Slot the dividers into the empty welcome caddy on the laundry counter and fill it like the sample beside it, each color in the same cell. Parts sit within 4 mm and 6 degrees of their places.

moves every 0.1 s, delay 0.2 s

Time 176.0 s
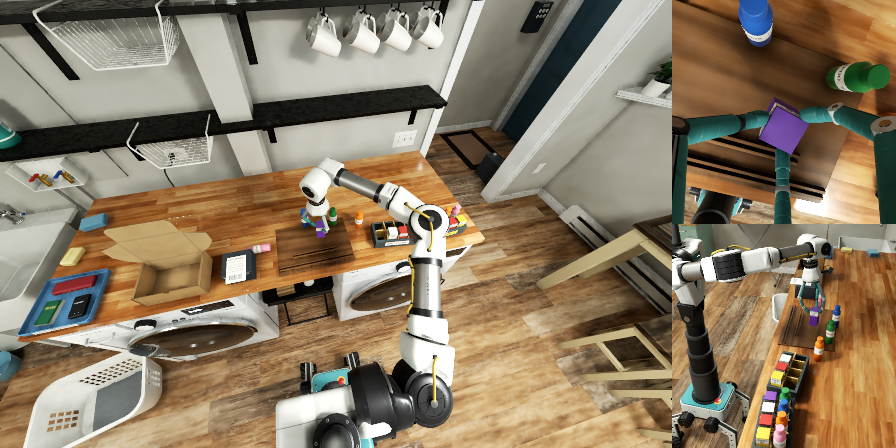C554 R486692392500599517600500503036t500477698i522511698m478511699e566620336

R576484494499498498500
R576484494499497498500
R576485494498497499500
R575485495
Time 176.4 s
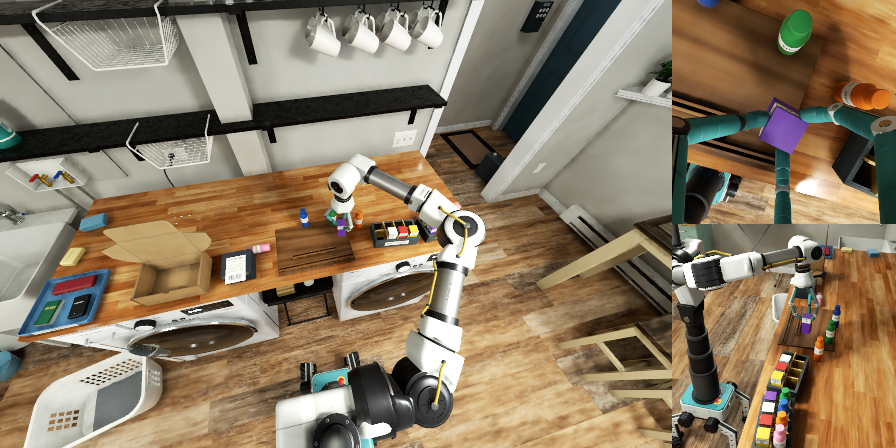C554 R509687391500599516600499506036t500477698i522511698m478511699e584620328

R573485495498498499500t500506499i485495496m515495496e547506471
R566486495
R556488495499498498500
R543491496
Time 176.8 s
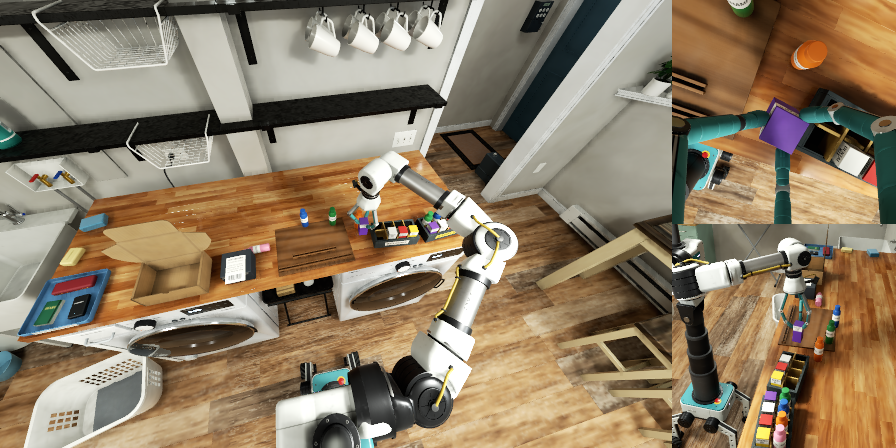C554 R531683390500599514600498509036t500477698i522511698m478511699e598622320

R531493497
R519495498
hold
hold
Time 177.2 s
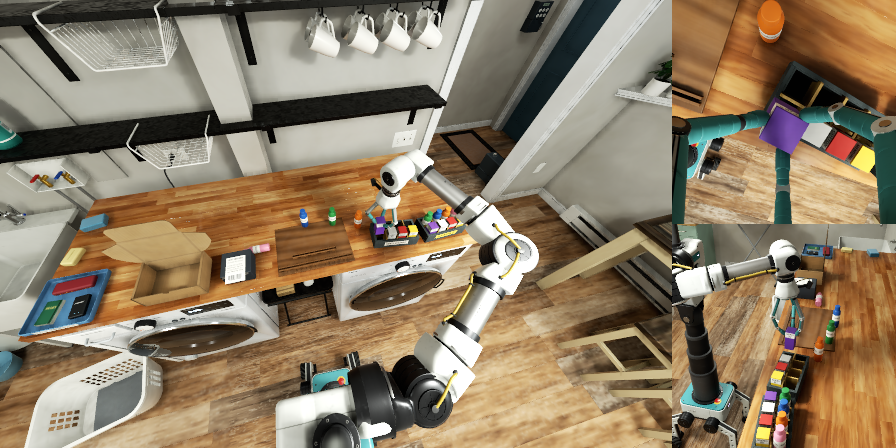C554 R545681389501599514599498510036t500477698i522511698m478511699e604623315

hold
hold
R499504499
R498511499
R498520499501501500500
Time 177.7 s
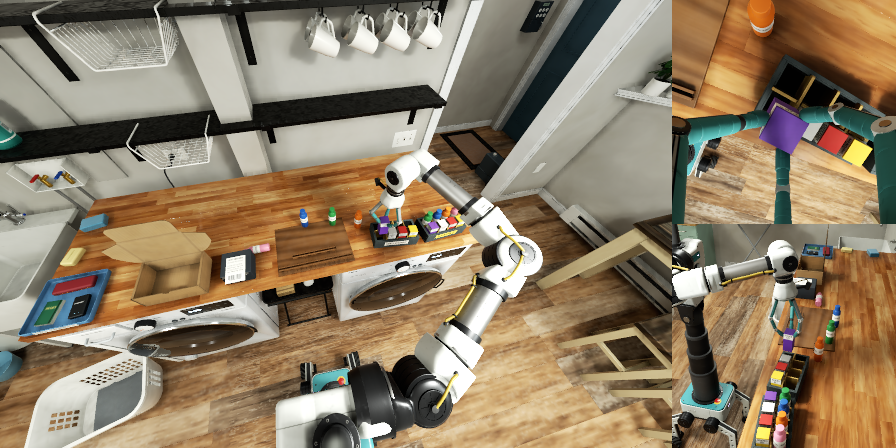C554 R547681389502599514599497510036t500477698i522511698m478511699e605623315

R498527499
R499532498
R499534498501500500500
R499535498e506513499
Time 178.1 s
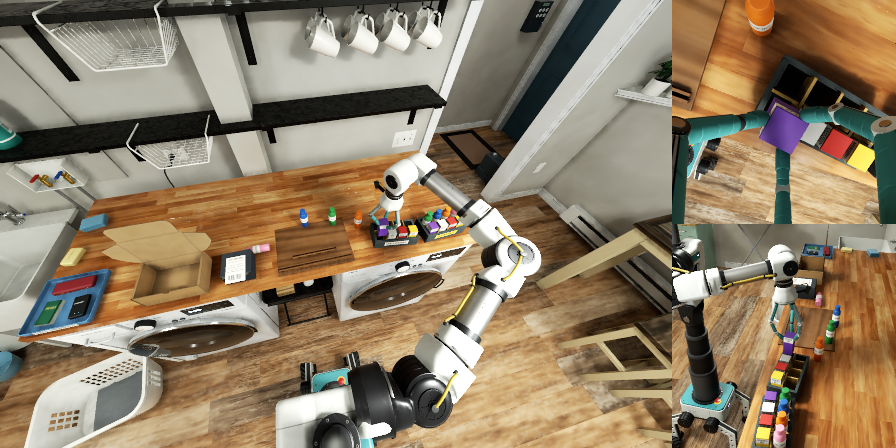C554 R546687389502599514600497509036t500477698i522511698m478511699e606626315

R498534498e504511500
R499528498
R499521498i484496496
hold
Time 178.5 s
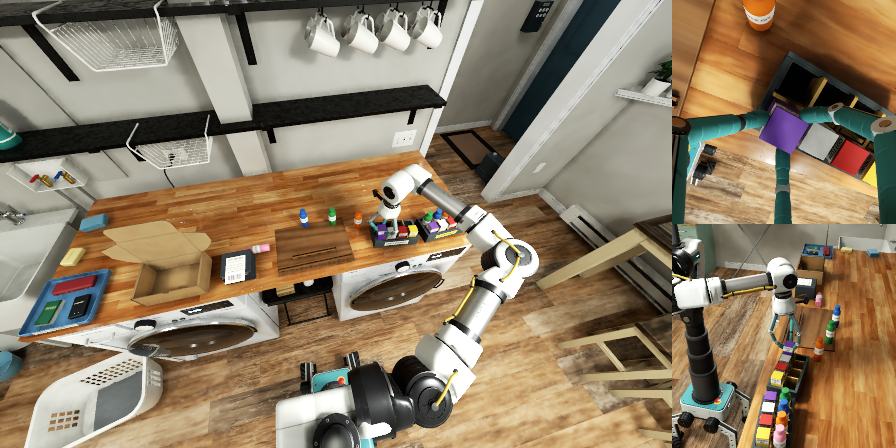C554 R546698389502599515600497509036t500477698i522511698m478511699e607629315

R499506499
hold
Rm516495495
hold
